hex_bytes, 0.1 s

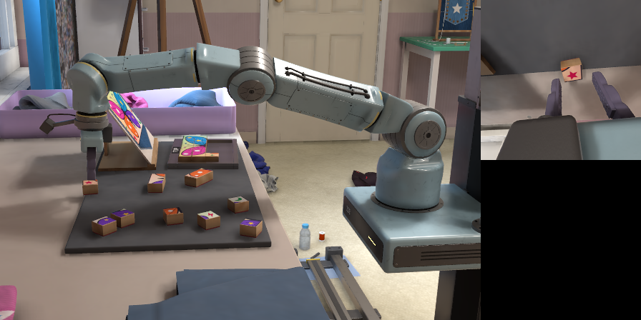R -316 420 1297, -7 100 -1, 24 0 -97, 44. Camera 482, 0 30 96, 100 -1 0

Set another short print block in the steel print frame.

7FF7FF806800800800633
